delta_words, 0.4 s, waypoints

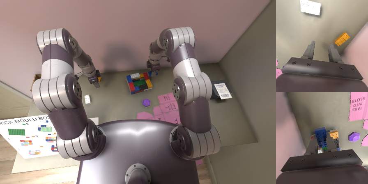R 103 734 523, 1 100 -1, 22 -1 -98, 30. L -278 749 448, 1 100 1, -32 -1 95, 46. Base. Head 0 63. Camera 844, 0 89 45, 100 0 0

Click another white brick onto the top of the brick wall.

R left 61 down 10 away 28 ccw 4 close 30 L left 100 down 1 near 31 ccw 1 B500500500
